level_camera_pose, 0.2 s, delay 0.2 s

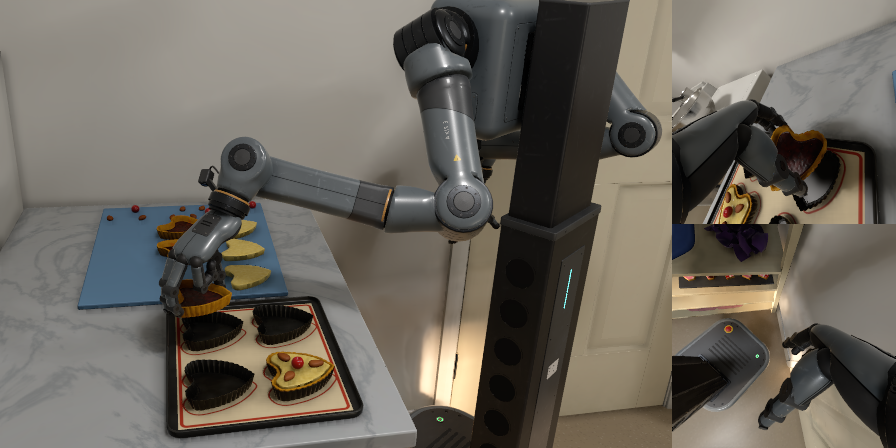R 365 650 1562, 37 84 -39, -75 52 41, 96, tips 17 -13 122, 29 106 123, 6 107 125, -18 107 121. L -200 522 957, 1 100 0, 58 -1 82, 83, tips 17 5 124, 28 -95 125, 6 -94 124, -13 -42 60. Base. Camera 1432, 1 38 92, 100 -4 0
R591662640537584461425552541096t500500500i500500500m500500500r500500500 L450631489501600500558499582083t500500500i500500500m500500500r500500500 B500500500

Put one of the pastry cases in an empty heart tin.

L459631465501600500550500587068t499496501i500504501m500502500r500501500
